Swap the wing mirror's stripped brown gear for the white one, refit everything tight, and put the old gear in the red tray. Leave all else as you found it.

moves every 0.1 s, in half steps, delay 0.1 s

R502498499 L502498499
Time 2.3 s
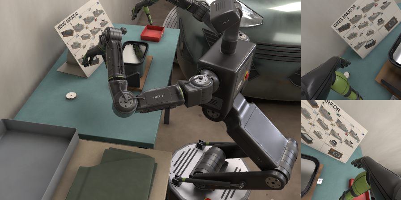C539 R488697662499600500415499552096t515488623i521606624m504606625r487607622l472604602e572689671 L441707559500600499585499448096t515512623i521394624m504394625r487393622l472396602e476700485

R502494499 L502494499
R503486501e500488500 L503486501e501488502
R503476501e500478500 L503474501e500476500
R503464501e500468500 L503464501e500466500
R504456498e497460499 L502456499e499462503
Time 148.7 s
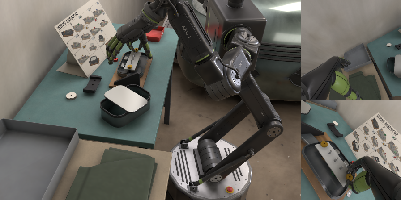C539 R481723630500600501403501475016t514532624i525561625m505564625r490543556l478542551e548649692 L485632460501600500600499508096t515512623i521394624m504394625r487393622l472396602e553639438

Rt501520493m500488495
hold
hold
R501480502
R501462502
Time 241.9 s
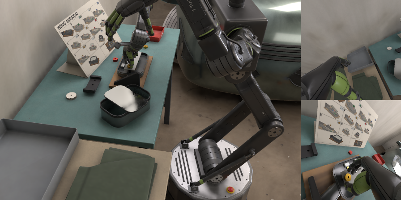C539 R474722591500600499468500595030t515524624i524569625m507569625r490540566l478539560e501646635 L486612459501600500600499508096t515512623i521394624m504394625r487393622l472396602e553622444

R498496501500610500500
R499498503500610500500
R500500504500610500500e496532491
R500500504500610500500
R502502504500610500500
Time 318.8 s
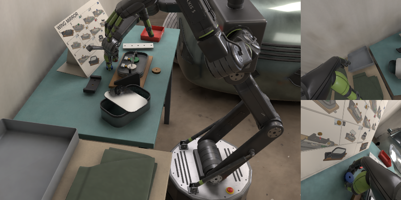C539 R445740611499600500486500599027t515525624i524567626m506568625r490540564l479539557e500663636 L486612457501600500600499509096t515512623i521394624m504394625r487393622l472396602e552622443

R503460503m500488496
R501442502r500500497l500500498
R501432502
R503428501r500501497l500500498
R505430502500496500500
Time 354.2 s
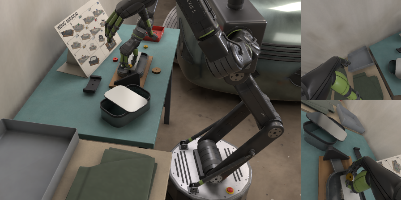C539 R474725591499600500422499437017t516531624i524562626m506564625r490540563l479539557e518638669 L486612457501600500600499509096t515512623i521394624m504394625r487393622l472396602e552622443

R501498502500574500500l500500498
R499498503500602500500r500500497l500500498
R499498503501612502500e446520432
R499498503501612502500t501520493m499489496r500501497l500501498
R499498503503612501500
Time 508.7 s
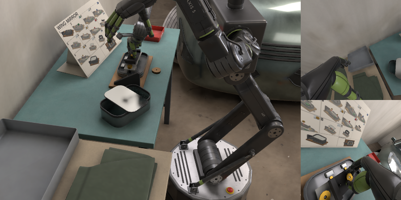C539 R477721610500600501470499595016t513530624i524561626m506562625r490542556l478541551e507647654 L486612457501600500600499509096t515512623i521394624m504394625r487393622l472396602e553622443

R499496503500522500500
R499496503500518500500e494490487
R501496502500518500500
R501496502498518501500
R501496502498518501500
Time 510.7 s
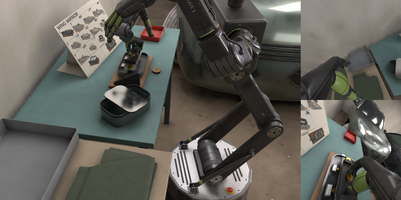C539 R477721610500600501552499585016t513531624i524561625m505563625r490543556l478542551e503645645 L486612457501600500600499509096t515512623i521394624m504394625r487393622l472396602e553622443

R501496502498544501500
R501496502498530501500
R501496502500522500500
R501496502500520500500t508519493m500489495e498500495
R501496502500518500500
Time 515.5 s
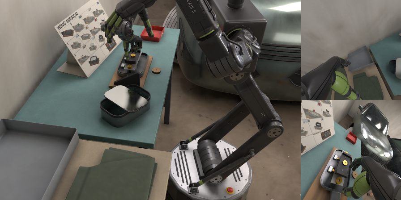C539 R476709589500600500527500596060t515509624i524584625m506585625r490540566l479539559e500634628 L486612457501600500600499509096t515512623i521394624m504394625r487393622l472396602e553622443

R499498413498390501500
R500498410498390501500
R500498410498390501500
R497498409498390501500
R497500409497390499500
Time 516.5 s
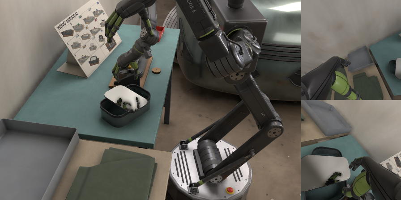C539 R474709539500600501403501478060t515509625i524584625m506585625r490540566l479539559e501630615 L486612457501600500600499509096t515512623i521394624m504394625r487393622l472396602e553622443

R498508440496424500500
R498520455497442499500
R499528474497464499500
R498526490497484499500
R500520500
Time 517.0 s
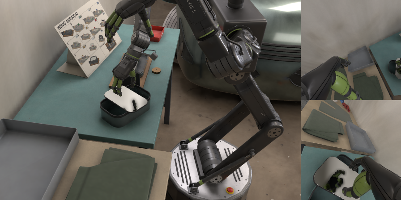C539 R474714526500600501429501429060t515509625i524584625m506585625r490540566l479539559e499635615 L486612457501600500600499509096t515512623i521394624m504394625r487393622l472396602e553622443

R501512502498500501500
hold
hold
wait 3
R500498504
hold
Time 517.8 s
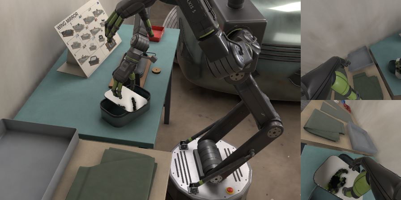C539 R473716526500600500430500429060t515509625i524584625m506585625r490540566l479539559e498638614 L486612457501600500600499509096t515512623i521394624m504394625r487393622l472396602e553622443

R502498504
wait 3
Rt500494500i500509499m500504500r500500502
Rt499478498i499525495m500517498r499503518l500499507
Rt499465491i498537487m499529493r496529544l498509532
Rt498464484i497534484m498537486r496569543l494544545
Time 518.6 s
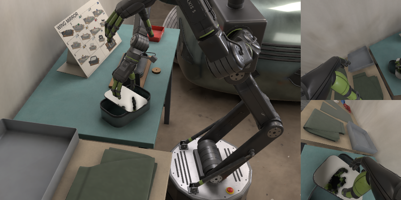C539 R473717526500600500430500429076t515502625i524594624m506590625r490540571l479538561e498638615 L486612457501600500600499509096t515512623i521394624m504394625r487393622l472396602e553622443

Rt500475484i498522487m498525489r498581521l488580521
Rt500488490i499510493m499516490r501558498l492576492
Rt502495494m500508494l496541482
Rt501499498r501512493l501513489
R503500503t501504504i500494505m500496504r500502501l502500500
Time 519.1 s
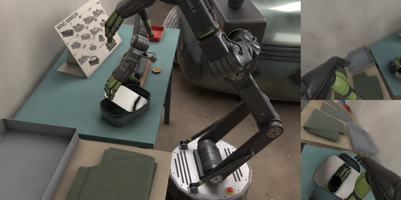C539 R473717526500600500430500429096t514464607i521630607m504628609r487623609l469620589e498638615 L486612457501600500600499509096t515512623i521394624m504394625r487393622l472396602e553622443

R506516504498500501500m500495504
R508530503497500503500t500504504m500495504
R506536504497500503500t500503502i500498501m500499500r500498501
R506534504t500510506i500495503m500497501r500495504l501497504
R503530503498500501500t500504503i500495504m500496504r500494504l501499502
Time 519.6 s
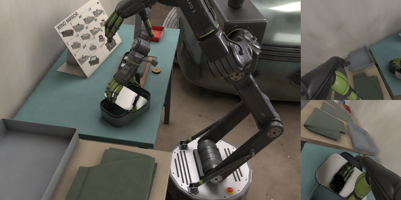C539 R474722526498600499430498429096t515468611i521624612m504625612r488625610l471620589e498642615 L486612457501600500600499509096t515512623i521394624m504394625r487393622l472396602e553622443

R503524501r500494504l501498502
R503512503t500499500i500497503m500497504r500494504l501496504
R502502504t500501501i500495504m500495504r500495503l500495505
Rt500502501i500499500m500494503r500495503l500495504
Rt500503502m500494504r500495503l500495504
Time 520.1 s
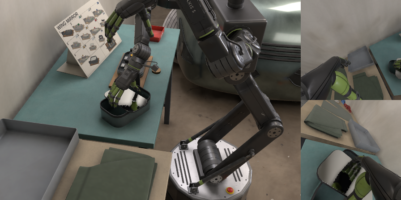C539 R474727526498600498430497429096t515474615i521618617m504620618r488617616l472614595e497646615 L486612457501600500600499509096t515512623i521394624m504394625r487393622l472396602e553622443

Rt500504502i500501499m500495503r500495503l500495503
Rt500504502m500495503r500501500l500495503
Rt500505503i500501500m500495503l500495503
Rm500495503l500496503
Rt500504502m499500500r500501499
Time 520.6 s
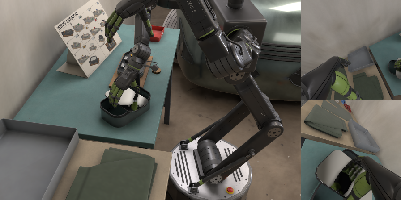C539 R474728526498600498430497429096t515480619i521619617m504611623r488615618l472606601e497646615 L486612457501600500600499509096t515512623i521394624m504394625r487393622l472396602e553622443

Rt500506503m500501499
Rt500507503i500496502m500497501r500498501l500501500
Rt500525505i500487505m500490502r500496501
Rt501544503i499477507m500483503r500494502
Rt502553500i499475506m500480502r500493502
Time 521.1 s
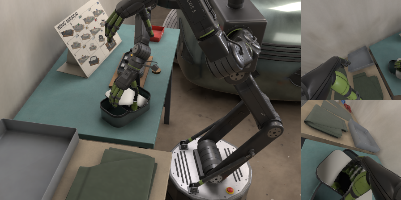C539 R474727526498600498430497429096t515485621i521615618m504611624r488614618l472605602e497646615 L486612457501600500600499509096t515512623i521394624m504394625r487393622l472396602e553622443

Ri499475506m500479502
Ri500474506r500493502
Rt500547500
Rr501493502
hold
R503492501t499549499i500475506m501480502r501494502
R503476501
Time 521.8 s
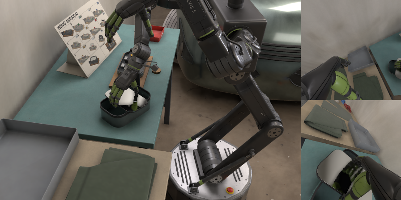C539 R474728526498600498430497429096t516489622i521614618m503610624r487612618l472604602e497646615 L486612457501600500600499509096t515512623i521394624m504394625r487393622l472396602e553622443

R501458502
R500442504t498548499
R502434510500502500500
R503436527500508500500t497547499m501477502r501491503
R506448548500514500500
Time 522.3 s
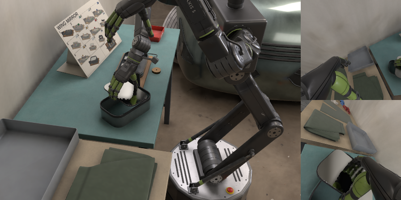C539 R474716527498600498430497429096t516490623i521616617m504611623r487614617l472604602e498639617 L486612457501600500600499509096t515512623i521394624m504394625r487393622l472396602e553622443

R505468576500524500500
R506484598502532499500
R505494609502534499500t496547499i501473507
R505498611502534499500
R506500613502536499500
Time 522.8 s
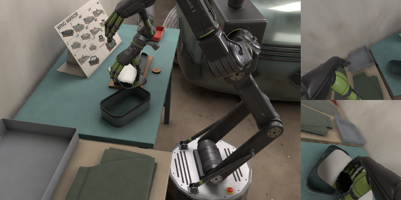C539 R475709547498600499415497447096t516490623i521616617m504611623r488614617l472604602e501632634 L486612457501600500600499509096t515512623i521394624m504394625r487393622l472396602e553622443

R508498612502536499500
R508498612502536499500
R506498613502536499500
R506498613502536499500t497546499r500490503
R505498611502534499500e546500569
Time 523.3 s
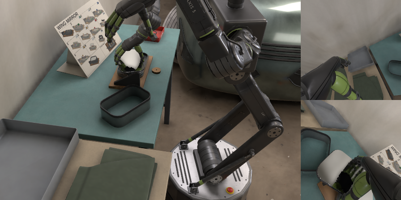C539 R477709578498600500402498478096t515490623i522615618m504611623r488614617l472604602e510633655 L486612457501600500600499509096t515512623i521394624m504394625r487393622l472396602e553622443

R506500609502534499500e549502566
R506500602502532499500e550510563
R506506589502528499500e544514550
R505516570502522499500e534526542
R503532542502514499500e515540524
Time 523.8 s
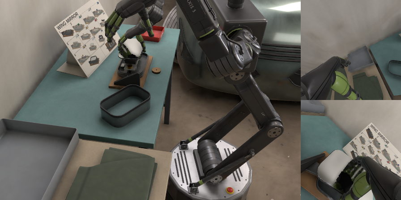C539 R478710605498600501400498508096t515490623i522615618m504611623r488614617l472604602e523635673 L486612458501600500600499509096t515512623i521394624m504394625r487393622l472396602e553622443

R501538517t497545499i499472507
R502532504
R502518499
R503510501
R503504501
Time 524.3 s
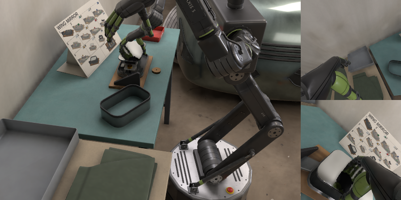C539 R478718611499600502401499515096t515490623i521615618m504611623r488614617l472604602e524642676 L486612458501600500600499509096t515512623i521394624m504394625r487393622l472396602e552622443

Rt497544499i500472507r501489504
hold
hold
hold
Rr501488504
R502498499
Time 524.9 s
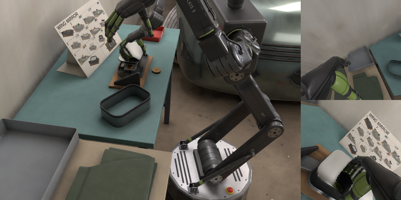C539 R478719611499600502401499515096t515490623i521615618m504611623r488614617l472604602e524643676 L486612457501600500600499509096t515512623i521394624m504394625r487393622l472396602e553622443

hold
Rt496543499r500487504
R503498501
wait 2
R503498501497500499500
R503498503494502496500
R503500503494502496500
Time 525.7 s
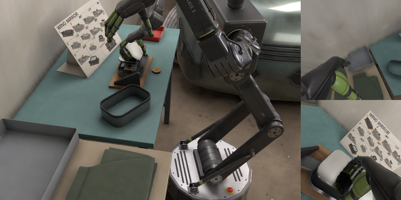C539 R478719611500600501401500515096t515490623i521615618m504611623r487614617l472604602e524643676 L486612457501600500600499509096t515512623i521394624m504394625r487393622l472396602e553622443

R503502501
R503506501
R503508501
R503508501
R503508501
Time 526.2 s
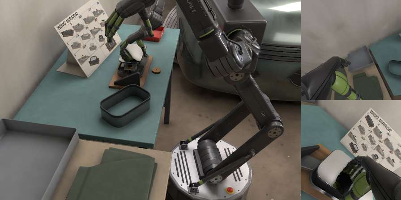C539 R479721611501600498401501515096t515490623i521615618m504611623r487614617l472604602e525644677 L486612458501600500600499509096t515512623i521394624m504394625r487393622l472396602e553622443

R503506501
R503496501
Rt497542500i500471508m501476503r501486504
hold
hold
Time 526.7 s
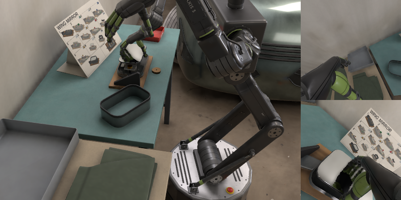C539 R479721611501600498401501515096t515489623i521616618m504611623r488614617l472604602e525644677 L486612458501600500600499509096t515512623i521394624m504394625r487393622l472396602e552622443

R503498501
hold
R503500501
R503504501
R503506501
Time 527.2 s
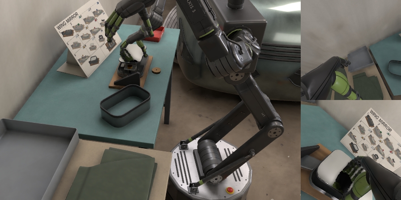C539 R479721611501600498401501515096t515489623i521615618m504611624r488613618l472604602e525644677 L486612458501600500600499509096t515512623i521394624m504394625r487393622l472396602e553622443

R503510501
R503512501
R503514501
R503518501
R503520501
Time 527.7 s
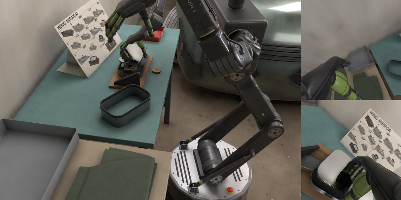C539 R479722611499600499401499515096t514489623i521615618m504611624r488614618l472604602e524645676 L487612457501600500600499509096t515512623i521394624m504394625r487393622l472396602e552622443

R503522503t499543500i500470507m500477502
R503526503t503551498i499474506m500482502r500494502
R503528503
R503530503
R499500503499500498500
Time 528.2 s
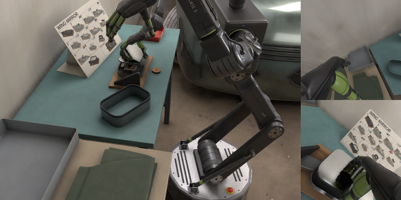C539 R479722610498600499401498515096t515491623i520616617m504611623r487615617l472605602e524645676 L487611457500600500600499509096t515512623i521394624m504394625r487393622l472396602e552622443

R499498503500500496500
hold
hold
hold
Rt499549498i500473508r501494502
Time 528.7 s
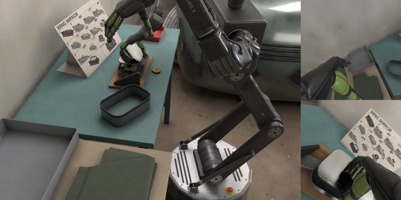C539 R479722611500600499401500515096t517491623i520617617m503612623r487615617l472605602e524645676 L486612458501600500600499509096t515512623i521394624m504394625r487393622l472396602e552622443

R501498502498500496500
R501490502
R501484502
R501480502t498549498l500501499
R503484501
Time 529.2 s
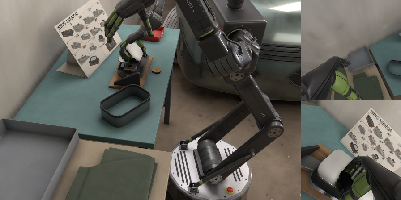C539 R478720611501600499401502515096t517491623i520617617m503612623r487615617l472604602e525644677 L486612457501600500600499509096t515512623i521394624m504394625r487393622l472396602e552622443

R502490499
R502494499
Rt497549498m501480503
hold
R503498501
R503498503497498499500
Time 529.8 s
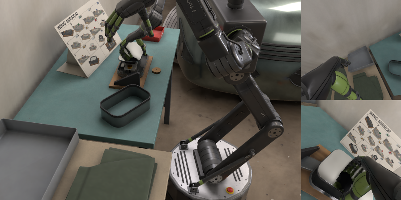C539 R479719611501600498401502515096t516491623i520617617m504612623r487615616l473604603e525643677 L486612457501600500600499509096t515512623i521394624m504394625r487393622l472396602e553622443

R503498503495496498500
R503502501
R503506501
R503508501
R503508501
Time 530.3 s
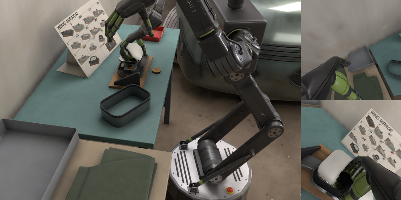C539 R479720611502600496401503513096t515491623i520617617m504612623r487615616l473604603e527644678 L486612458501600500600499509096t515512623i521394624m504394625r487393622l472396602e553622443

R503508501
R503506501
R503498501
hold
hold
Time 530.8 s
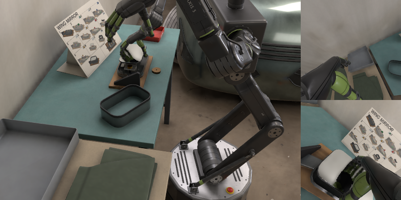C539 R479721611502600496401503513096t515491623i520617617m504612623r487615616l473604602e526645678 L486612457501600500600499509096t515512623i521394624m504394625r487393622l472396602e552622443

hold
Rt498549498i501473508r501493503l499503498
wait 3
R501496502500502500500
hold
R500496500
hold
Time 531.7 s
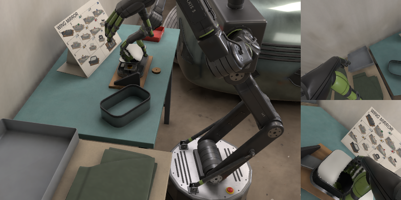C539 R479721611502600496401503514096t514491623i521617617m504612623r488616617l473604602e526645678 L486612458501600500600499509096t515512623i521394624m504394625r487393622l472396602e552622443

R502496499500500500500
hold
Rt500549498i499473508r500491503
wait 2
R501502502
R501504502
R503506501
R503506501
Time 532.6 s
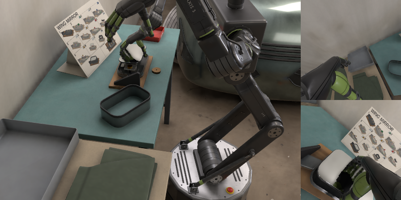C539 R479721611502600496401503514096t514491623i520617617m504612623r487615617l473604602e526645678 L486612458501600500600499509096t515512623i521394624m504394625r487393622l472396602e553622443

Rt501549498r501492503l499502499
hold
hold
R503502501
Rt501549498l500499501
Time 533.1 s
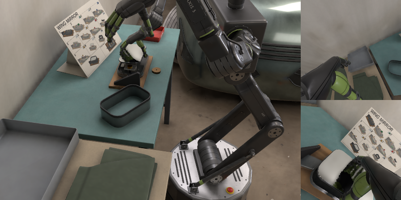C539 R479721611502600496401502514096t515491623i520617617m504612623r488615617l472606601e526645678 L486612457501600500600499509096t515512623i521394624m504394625r487393622l472396602e552622443

R501500502
R502498504
R503500503
R505498502
hold
R504500500
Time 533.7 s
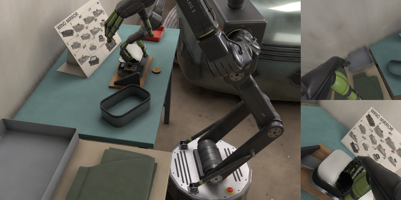C539 R479721611502600496401503514096t516491623i520617617m504612623r488615617l472605602e526645678 L486612457501600500600499509096t515512623i521394624m504394625r487393622l472396602e553622443

R504502500
R504504500
R503506501
hold
R503506501
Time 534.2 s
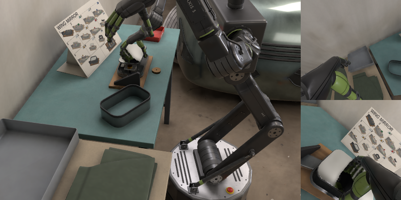C539 R479722611501600496401502514096t516491623i520617617m504612623r488615617l472606601e526646678 L486612457501600500600499509096t515512623i521394624m504394625r487393622l472396602e553622443

hold
R503508501t498549497m501480502r500492503l501499500
R504508500501500502500
R505508502502502505500
R505510502503502507500
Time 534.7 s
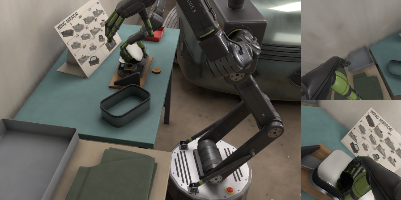C539 R479722611499600497401500514096t516492623i521617617m504612623r487615617l472606601e526646678 L486612457501600500600499509096t515512623i521394624m504394625r487393622l472396602e552622443

R505512502504500509500
R503514501503500503500
R501514502499500494500
R500516504498500490500
R500518504499500487500
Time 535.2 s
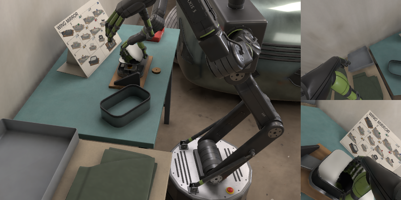C539 R479723611497600499401497515096t515492623i520618617m504612623r487616617l473605601e524647677 L487612457501600500600499509096t515512623i521394624m504394625r487393622l472396602e552622443

R500520504499500487500t502548498m500480503r501493503l499500501
R502522505500502489500
R499500503500500500500
hold
hold
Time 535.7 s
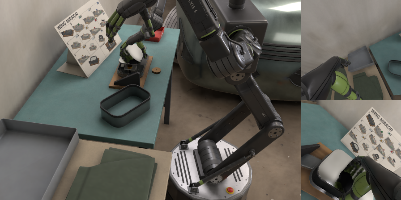C539 R479722611500600500401500515096t516492623i520617617m504612623r488616617l472606601e524646676 L487612457501600500600499509096t515512623i521394624m504394625r487393622l472396602e552622443

hold
hold
R501498502500500500500
hold
hold
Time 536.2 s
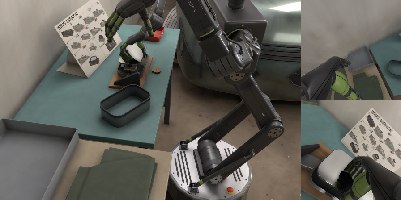C539 R479722611500600499401500514096t516492623i520617617m503612623r488615617l472606601e525646677 L486612457501600500600499509096t515512623i521394624m504394625r487393622l472396602e552622443

Rt499549498r500492503
R503498501500500500500
hold
Rl501500500
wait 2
R501500502t498527502i500485506m501489502r501496501
R498502501499502498500t500502501i500499501m500499501r500499500
Rt500498500i500502499m500502499r500502499l500502499
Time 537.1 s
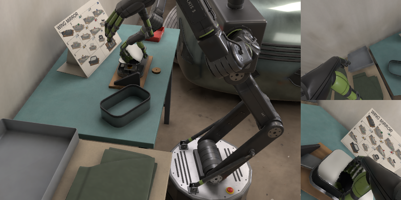C539 R479722611500600499401500514096t516491623i520618617m503612623r487615617l473606601e525646677 L486612457501600500600499509096t515512623i521394624m504394625r487393622l472396602e553622443

Rt500497500i500504497m500504497r500504497l500503498
R501502502499500498500t501494498i500509492m500508493r500505496l499509493
Rt500483491i500511490m500513488r500513489l499514488
Rt499479485i501508493m500511491r500509493l498513488
Rt501487490i501503497m500503498r500503497l499506495
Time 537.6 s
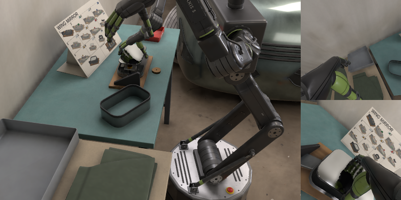C539 R478723611501600499401501515096t517480620i520627609m504621616r487622612l473613596e524646677 L486612457501600500600499509096t515512623i521394624m504394625r487393622l472396602e552622443

Rt498498497i500498502r500497503l499502498
Rt499503502i500494505
Rt499503502i500493506r500498502
hold
Rt500501501
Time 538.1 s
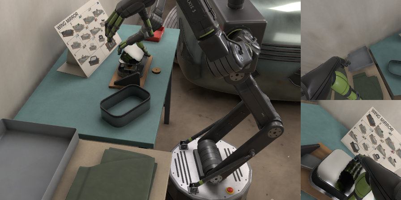C539 R479723611501600499401501515096t515469612i521625611m504624614r487624610l471620590e525646677 L486612458501600500600499509096t515512623i521394624m504394625r487393622l472396602e553622443

hold
hold
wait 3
R501492502t500498498i500502498m500502498r500502498l500501498
R500478500
R500464500i500502499
